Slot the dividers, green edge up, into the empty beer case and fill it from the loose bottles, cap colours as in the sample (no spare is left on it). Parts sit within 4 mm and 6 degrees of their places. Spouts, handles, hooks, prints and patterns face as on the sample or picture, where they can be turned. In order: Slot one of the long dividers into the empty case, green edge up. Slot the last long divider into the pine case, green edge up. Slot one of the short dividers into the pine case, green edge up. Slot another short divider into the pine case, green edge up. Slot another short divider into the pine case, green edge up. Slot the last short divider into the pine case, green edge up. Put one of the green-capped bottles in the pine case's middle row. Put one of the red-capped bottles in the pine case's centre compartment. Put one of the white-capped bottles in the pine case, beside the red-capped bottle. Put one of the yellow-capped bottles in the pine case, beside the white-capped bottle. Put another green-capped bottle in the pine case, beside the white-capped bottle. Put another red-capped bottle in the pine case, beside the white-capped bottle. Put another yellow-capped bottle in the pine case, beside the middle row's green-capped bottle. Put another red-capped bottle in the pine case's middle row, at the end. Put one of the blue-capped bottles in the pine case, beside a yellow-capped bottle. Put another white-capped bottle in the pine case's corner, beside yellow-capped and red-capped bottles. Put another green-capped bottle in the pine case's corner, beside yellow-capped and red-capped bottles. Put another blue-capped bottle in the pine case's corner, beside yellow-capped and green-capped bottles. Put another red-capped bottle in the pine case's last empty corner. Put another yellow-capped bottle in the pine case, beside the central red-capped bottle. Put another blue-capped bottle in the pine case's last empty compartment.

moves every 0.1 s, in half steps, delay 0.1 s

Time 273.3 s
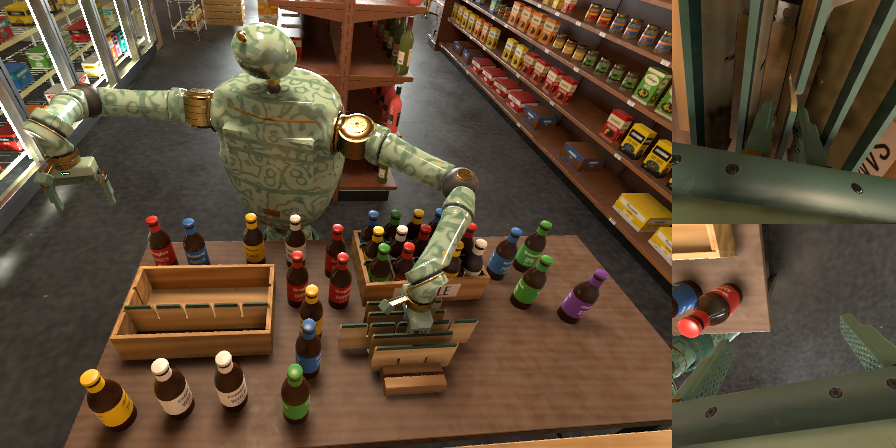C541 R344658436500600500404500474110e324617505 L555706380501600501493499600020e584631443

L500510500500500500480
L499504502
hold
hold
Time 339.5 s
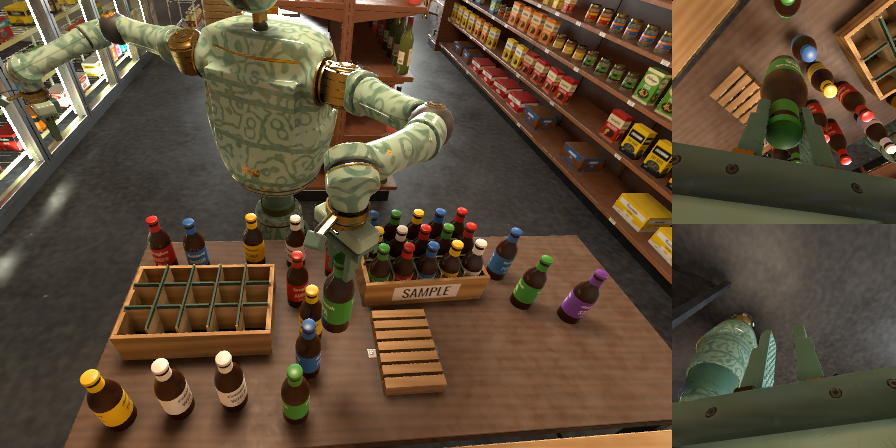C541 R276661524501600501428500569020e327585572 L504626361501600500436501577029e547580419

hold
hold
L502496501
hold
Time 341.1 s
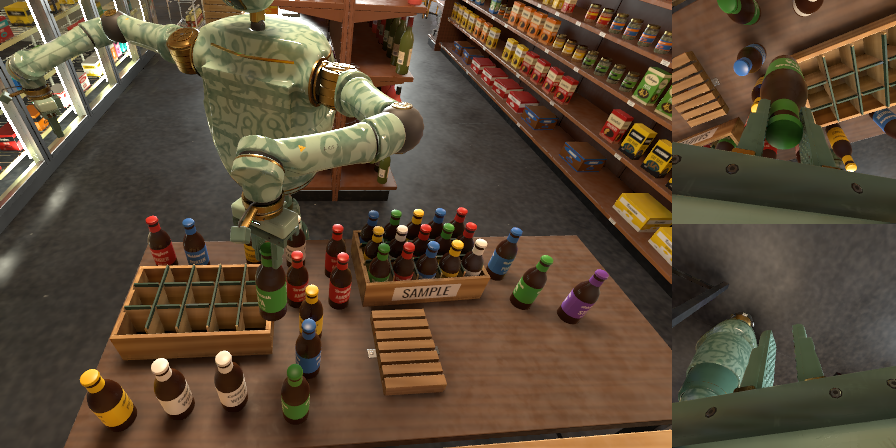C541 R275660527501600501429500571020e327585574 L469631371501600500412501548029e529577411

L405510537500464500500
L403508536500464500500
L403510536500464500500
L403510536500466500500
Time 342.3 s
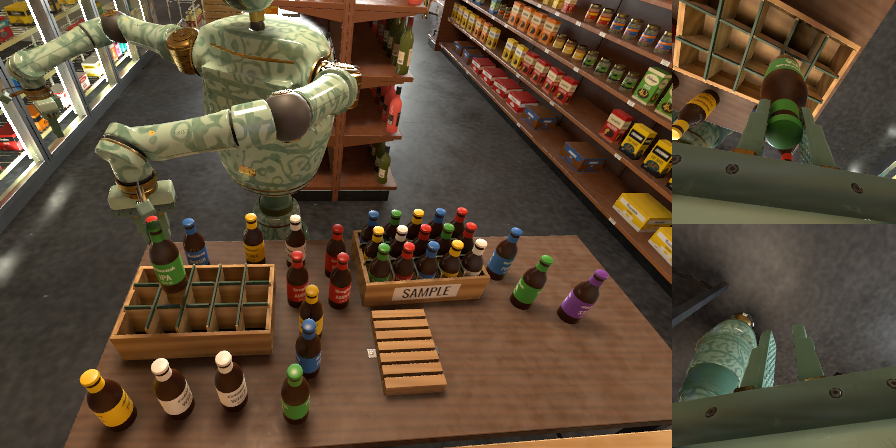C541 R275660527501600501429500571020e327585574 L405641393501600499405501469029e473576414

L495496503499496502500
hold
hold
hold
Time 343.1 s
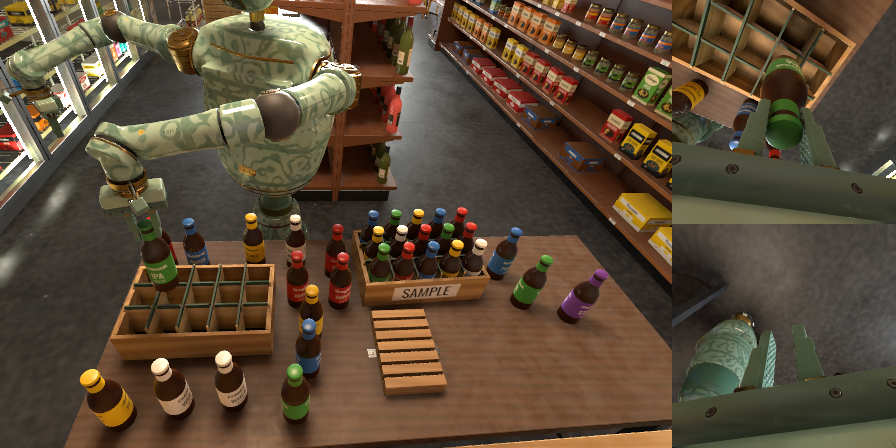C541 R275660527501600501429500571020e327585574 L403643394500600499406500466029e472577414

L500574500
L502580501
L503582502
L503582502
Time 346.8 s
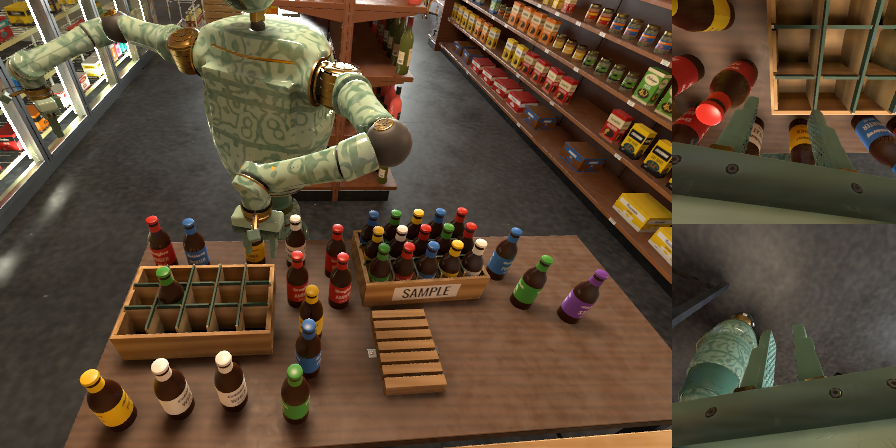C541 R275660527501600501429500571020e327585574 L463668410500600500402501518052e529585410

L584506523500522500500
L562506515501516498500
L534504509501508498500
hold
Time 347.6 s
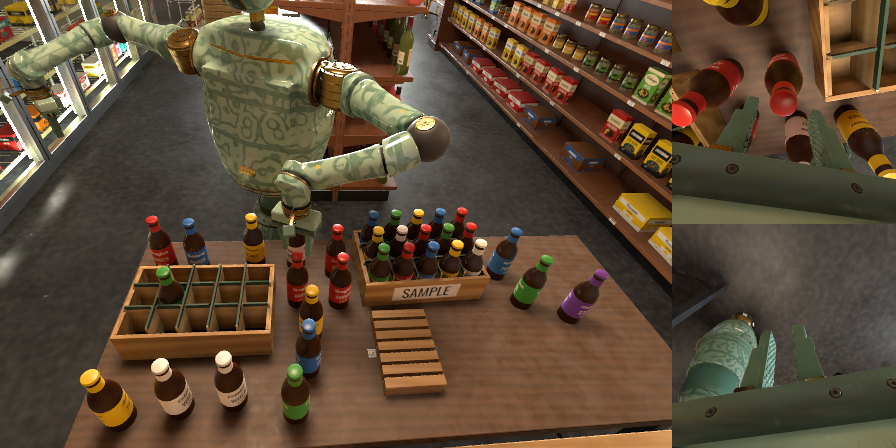C541 R275660527501600501429500571020e327585574 L482669415500600500406500535052e548588419

L500556500
L500552500
L500534500
L500512500500500500460
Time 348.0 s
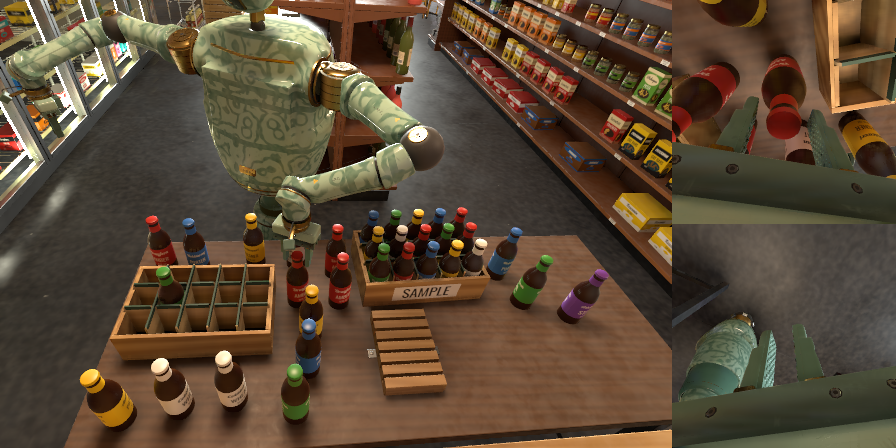C541 R275660527501600501429500571020e327585574 L482680415501600500406501535052e546592418

L502502501500500500460
L502502501500500500465
hold
L500498500
L502474501
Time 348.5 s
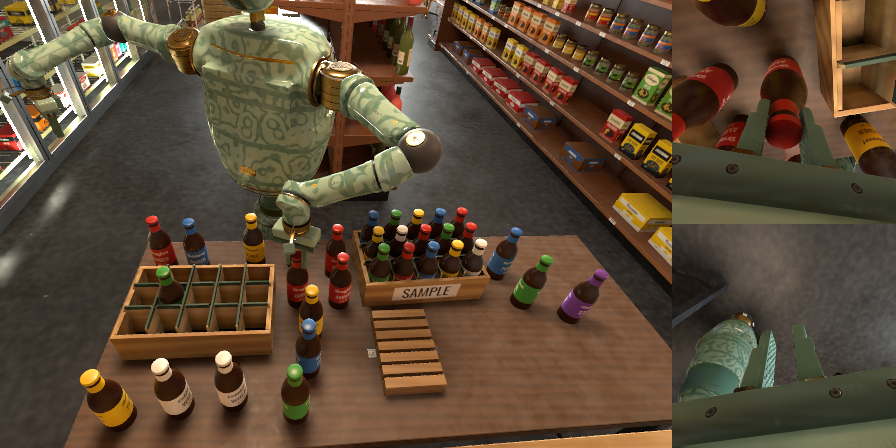C541 R275660527501600501429500571020e327585574 L482682415501600501406501535029e545593418

L502444501
L499414502497506500500
L497392500497514500500
L496386499499516502500e517446514
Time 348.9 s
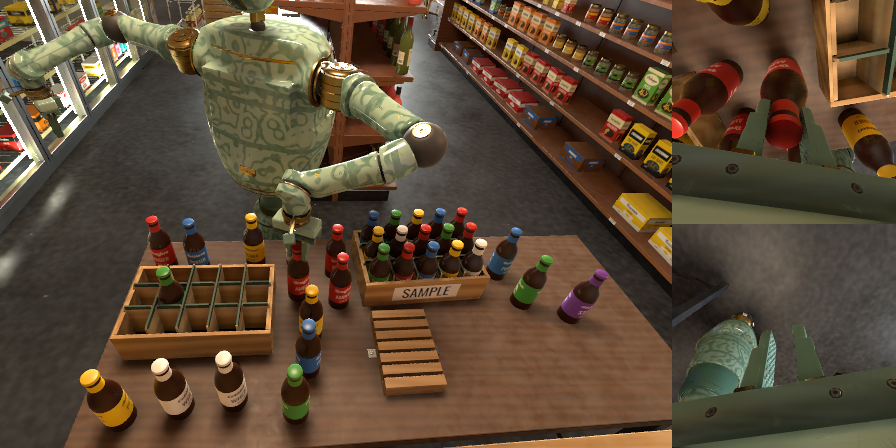C541 R275660527501600501429500571020e327585574 L482672415502600500407501536030e548589419

L492388497499516502500
L476396491499516502500
L453408486499516502500
L426432478499516502500
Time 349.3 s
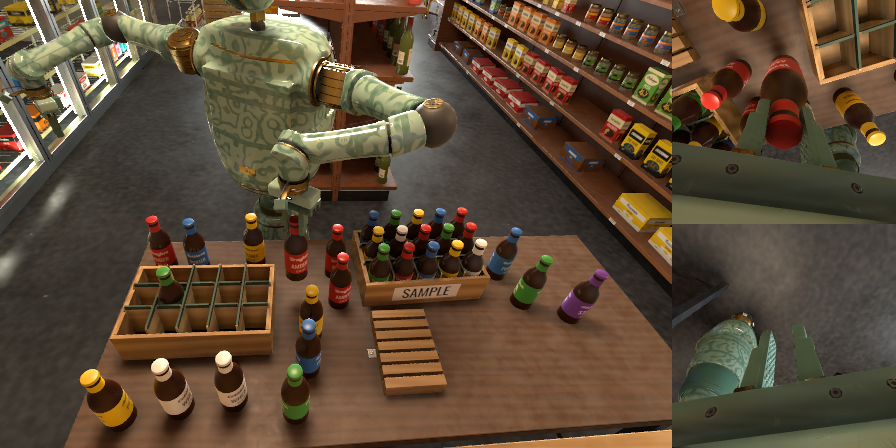C541 R275660527501600501429500571020e327585574 L480649414501600501412501547030e549578421

L408454471499516502500
L399470469499516502500
L399476469499516502500
L398478471499516502500
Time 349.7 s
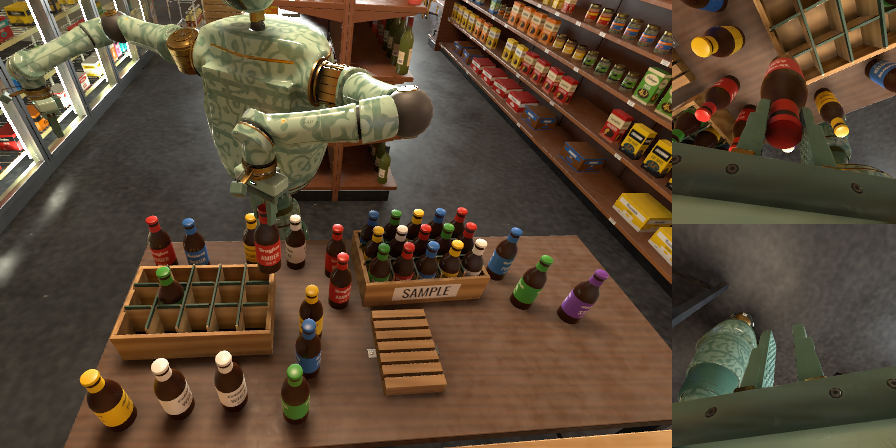C541 R275660527501600501429500571020e327585574 L461638408501600501418501557030e532570413

L398478471497516500500
L399478469497516500500
L399482469499516502500
L402496469499516502500
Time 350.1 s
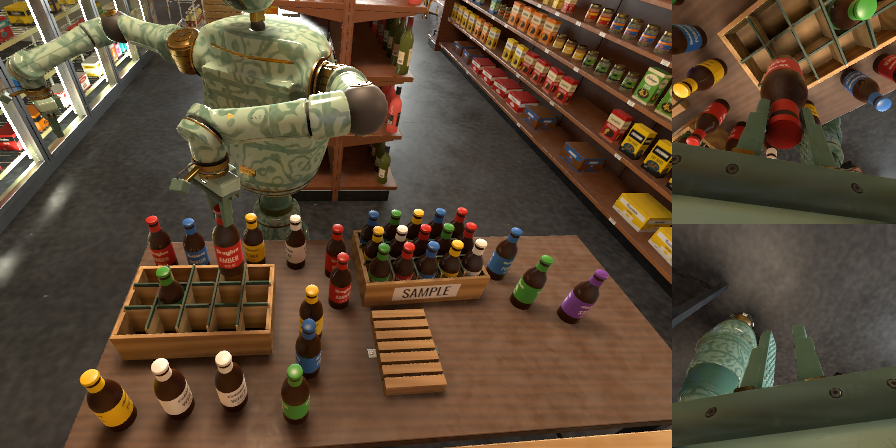C541 R275660527501600501429500571020e327585574 L436634400501600500427501568030e504568408

L413510472500516500500
L445530482500514500500
L479542494499510502500
L498530499
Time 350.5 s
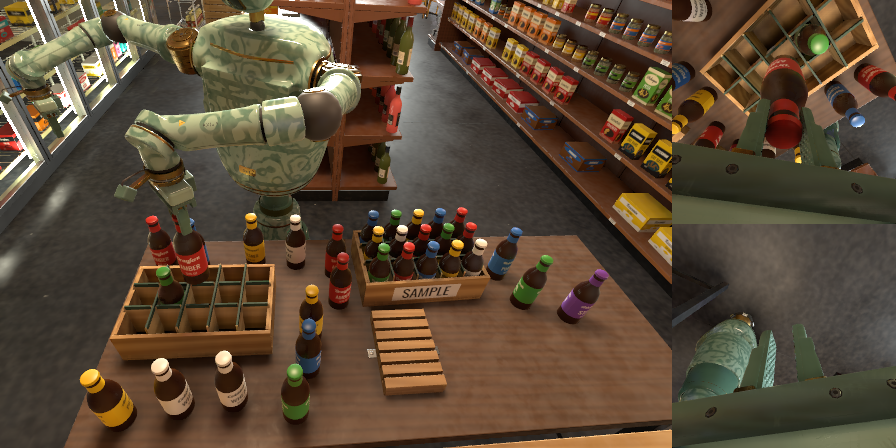C541 R275660527501600501429500571020e327585574 L421637396501600500434501575030e491573408

L504508501
hold
hold
L500518500
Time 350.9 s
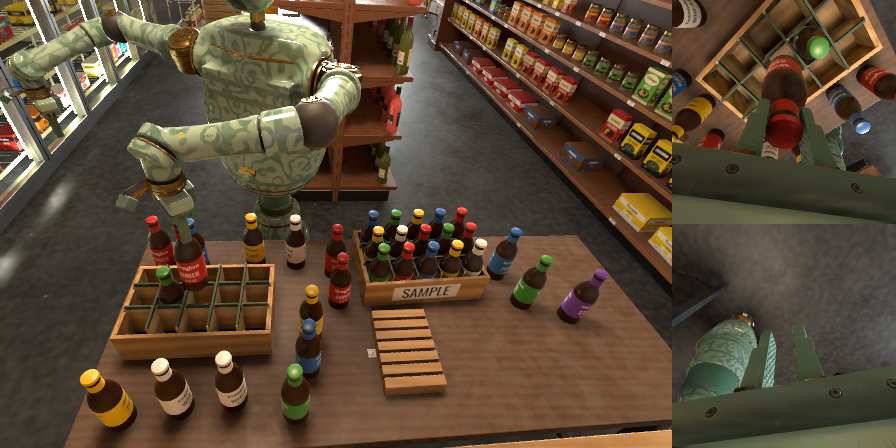C541 R275660527501600501429500571020e327585574 L421642396501600499436501576030e491576408

L502542501500502500500
L502564501501502498500
L502574501
L502580501501502498500
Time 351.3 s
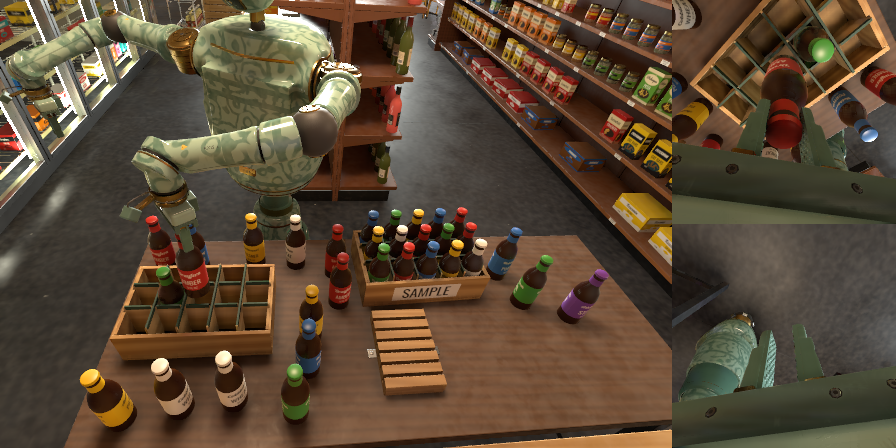C541 R275660527501600501429500571020e327585574 L421650395501600499436501577030e490581408

L502580501
L503580502
L503576502
L502558501
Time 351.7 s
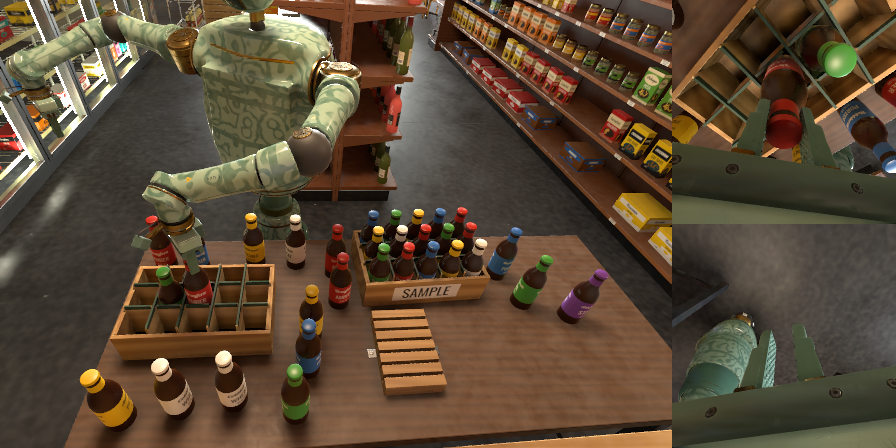C541 R275660527501600501429500571020e327585574 L421669395501600499437501578030e488593408

L502538501
L502520501
L502510501500500500522
L500502500
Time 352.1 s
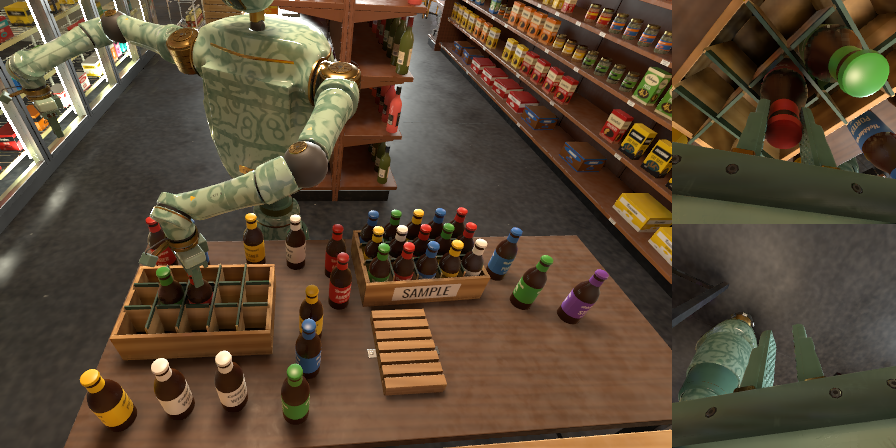C541 R275660527501600501429500571020e327585574 L421680395502600500437501578030e487599409

hold
hold
L502500501
hold
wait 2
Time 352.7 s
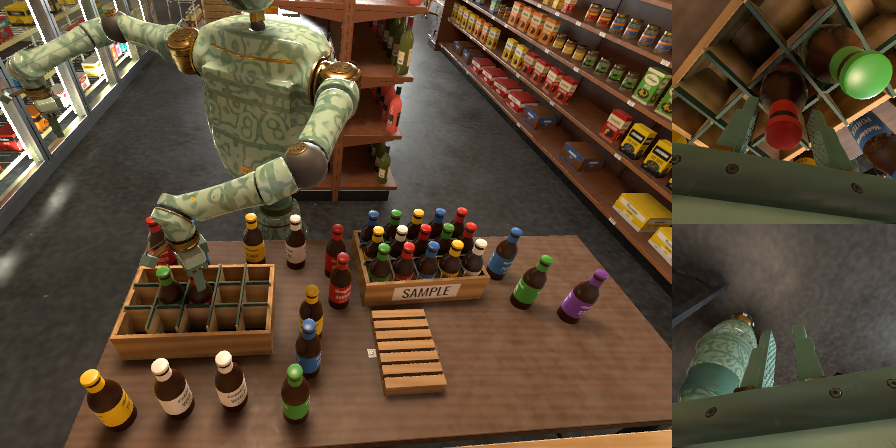C541 R275660527501600501429500571020e327585574 L421680395502600500437501578052e486600409

L500472500
L502444497
L514432476498500503500
L528436448494500508500
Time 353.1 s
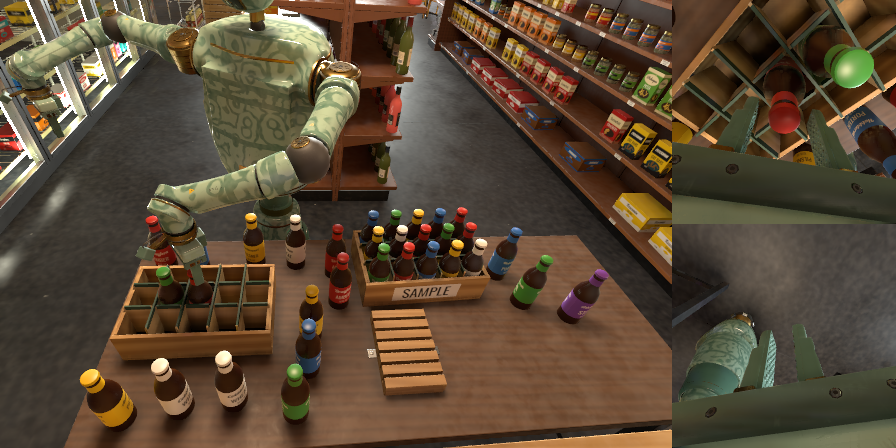C541 R275660527501600501429500571020e327585574 L421672394501600499437501578052e487596408

L539460424490500513500
L546490409488500516500e556500493
L549506401485500516500
L549506401485500516500
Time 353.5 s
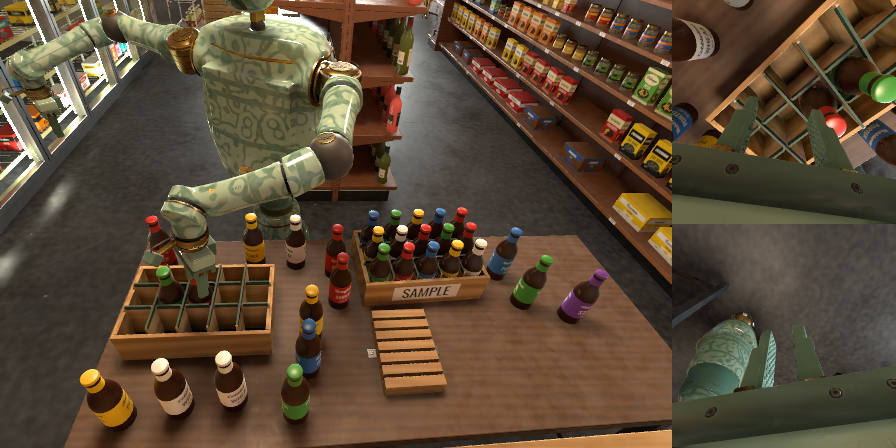C541 R275660527501600501429500571020e327585574 L430666377491599492437501578052e499592406

L548506403486500517500
L548506403486500517500
L549506401484500518500
L547506405484500518500
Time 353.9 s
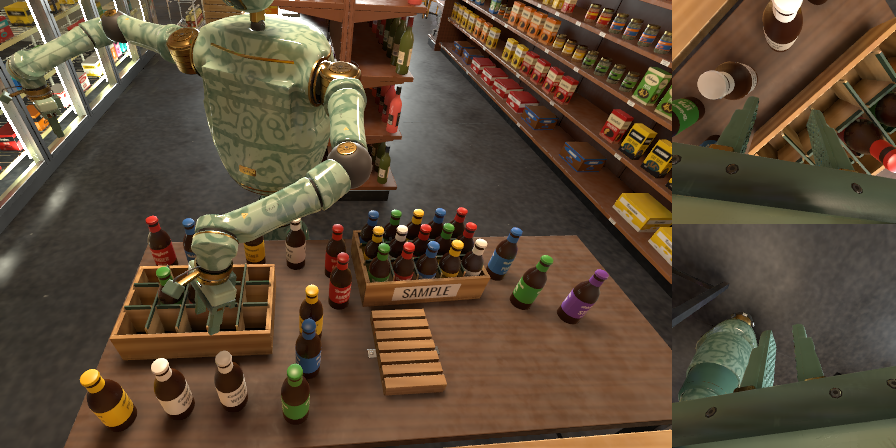C541 R275660527501600501429500571020e327585574 L440667356479596482437501578052e508597407

L539504421486498514500
L528502441490498510500
L515502468
L505500491
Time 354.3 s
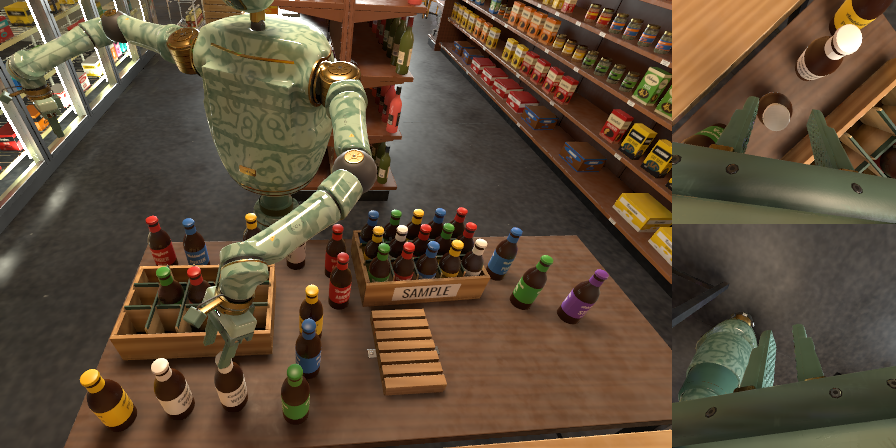C541 R275660527501600501429500571020e327585574 L448668340471592474437502577052e512601407

L500500500499500502500
hold
hold
L500524500
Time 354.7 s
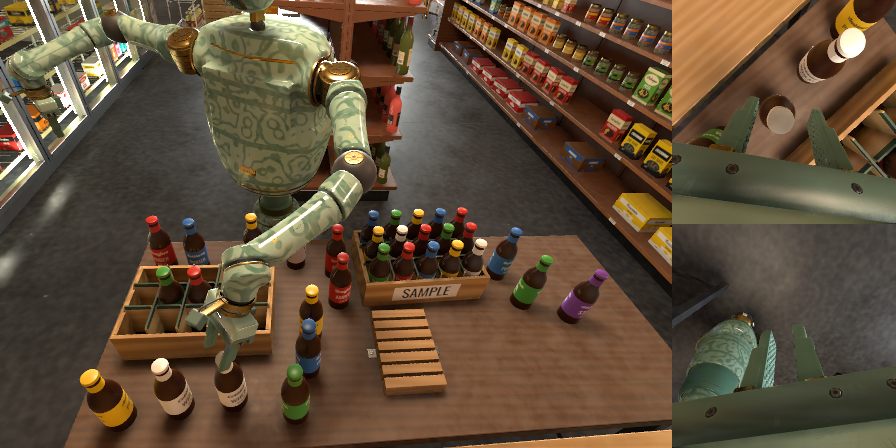C541 R275660527501600501429500571020e327585574 L448668340470591473437502578052e512602408

L499548502
L499558502
L500552500e481522505
L502534501
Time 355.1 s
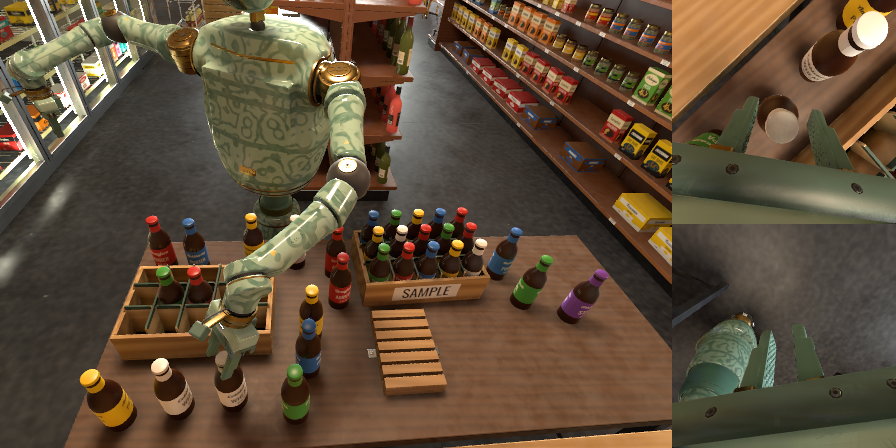C541 R275660527501600501429500571020e327585574 L448678340470592473437502578052e509607408

L502512501500500500460
L502502501500500500460
L500500500500500500462
hold
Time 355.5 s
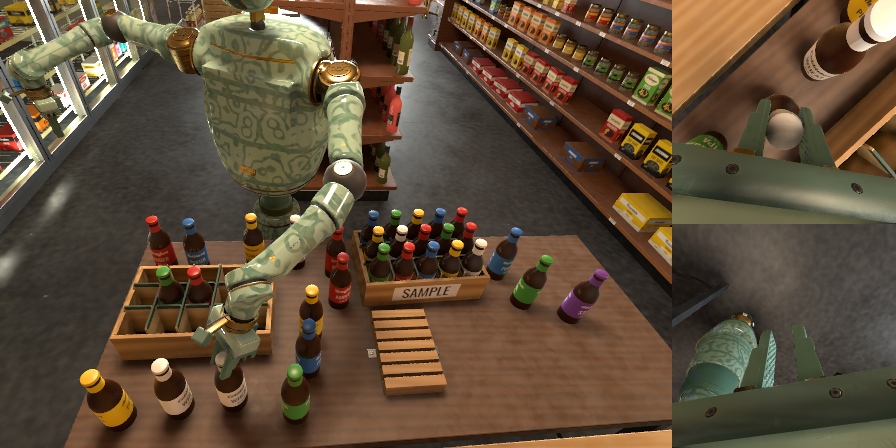C541 R275660527501600501429500571020e327585574 L448681340470592473437502578029e507608409

L500496500
L500476500
L500446500500502500500
L499412502499512502500
L499392507499524502500
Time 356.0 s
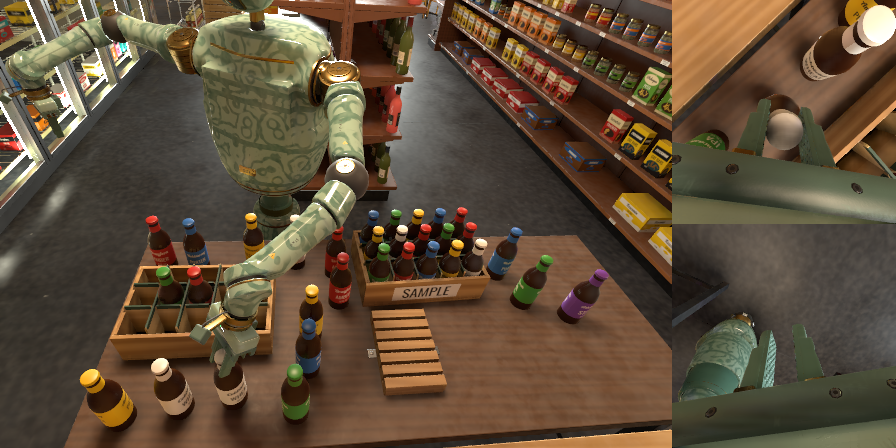C541 R275660527501600501429500571020e327585574 L448676340470592474437502578029e509606408

L496388518499528502500
L490394533499530502500e532452498
L484408556499532502500e540454501
L482422575497532500500e546462506
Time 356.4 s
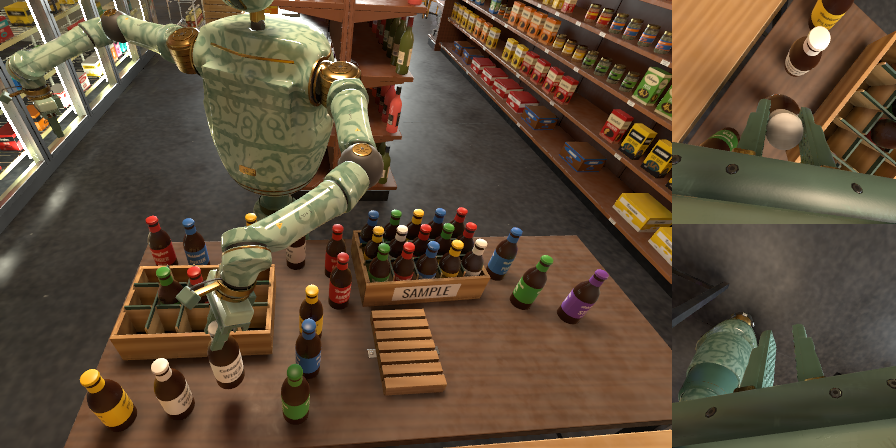C541 R275660527501600501429500571020e327585574 L447655344466592481453501588029e515596407

L481436589499530502500e541472506
L479444595499530502500e537476508
L478454602499532502500e532480508
L477460604502532501500e525482507
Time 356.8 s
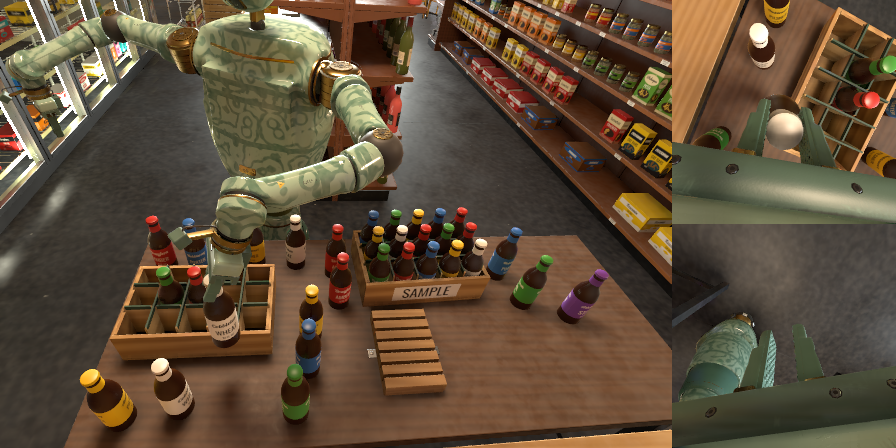C541 R275660527501600501429500571020e327585574 L443641362462592488475502597029e524589409

L477464604502532501500e516484505
L477466604499532502500e512486504
L480484604500532500500e506492502
L480502594502530501500
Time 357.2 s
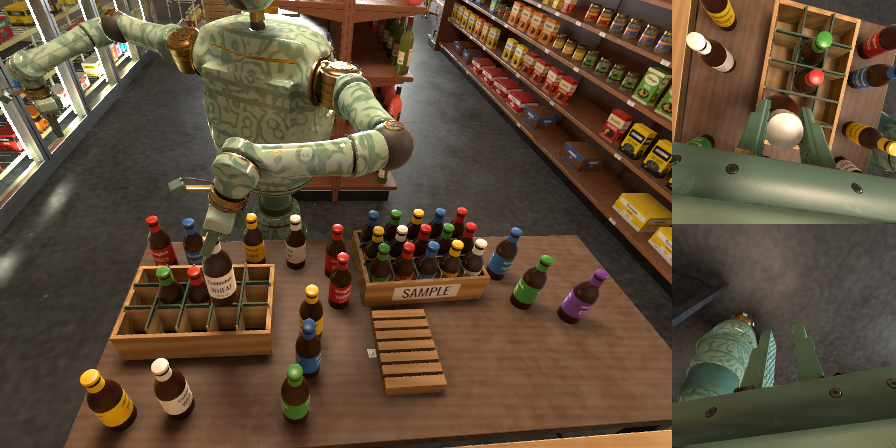C541 R275660527501600501429500571020e327585574 L438635384461592498498502600029e528586410

L487526561502524501500
L496538528500518500500
L501526508500510500500
L500506503
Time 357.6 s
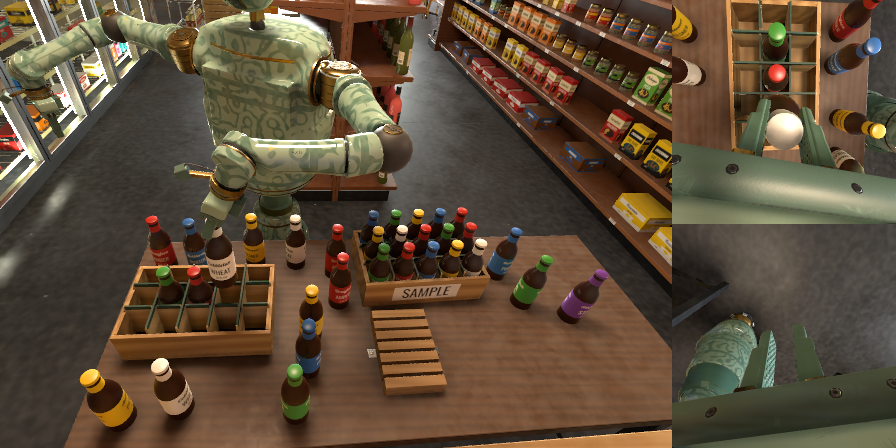C541 R275660527501600501429500571020e327585574 L435640398461592505516501599029e528589410

hold
hold
hold
L502518501
